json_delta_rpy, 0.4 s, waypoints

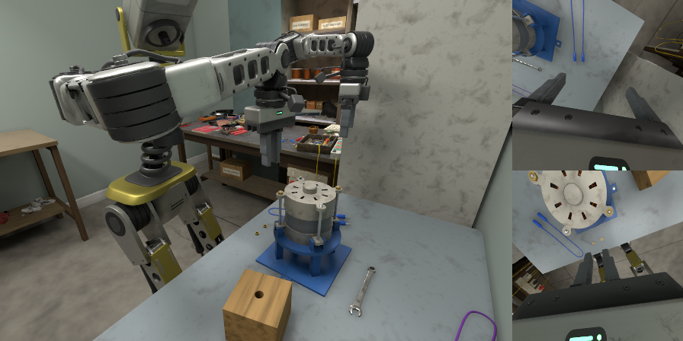R 386 -45 228, 0 0 -100, -36 -93 0, 19. L 518 194 259, 0 0 -100, 0 100 0, 110. Base. Camera 592 -540 426, -41 83 -39, 90 43 -2

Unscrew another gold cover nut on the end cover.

{"right": {"position": {"x": 40.7, "y": -49.7, "z": -21.7}, "rotation": {"roll": 0.1, "pitch": 0.4, "yaw": -42.3}}, "left": {"position": {"x": 0.2, "y": 0.0, "z": -0.1}}, "base": {"forward": -0.2, "left": 0.0, "turn_left": 0.0}}
